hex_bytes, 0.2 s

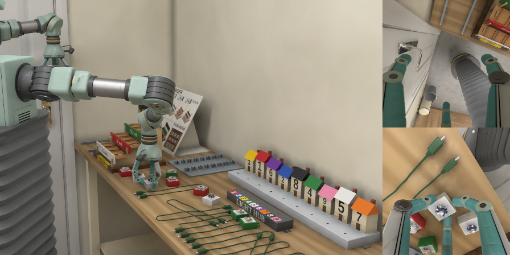R -158 648 1766, -4 100 -2, -72 -2 70, 40, tips 0 -31 146, 19 11 144, -25 18 146. L -603 326 2217, 0 100 0, 97 0 -24, 142, tips 0 82 147, 71 -41 147, -71 -41 147. Base. Camera 666, 0 24 97, 100 -1 0

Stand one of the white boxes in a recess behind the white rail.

80681073A800800800D268008008008008008007F87F47F2800800800800800800000800800800800800800800800800800800800
